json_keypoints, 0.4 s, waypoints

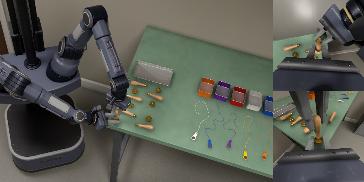R 441 338 18, -2 88 -47, 100 2 0, 29. L 441 343 89, 0 0 -100, -77 -64 0, 22. Camera 1443 -24 1693, -55 25 -80, 30 95 9
{"right": {"points": [443.5, 231.9, 74.6, 417.1, 337.4, 18.3, 465.9, 338.3, 18.3]}, "left": {"points": [441.2, 343.0, 208.6, 424.5, 329.9, 88.6, 457.1, 357.0, 88.6]}}

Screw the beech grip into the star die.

{"right": {"points": [443.7, 231.9, 74.0, 431.7, 337.5, 17.4, 451.7, 337.9, 17.5]}, "left": {"points": [441.0, 343.1, 207.8, 430.8, 345.8, 87.9, 450.6, 340.9, 87.8]}}
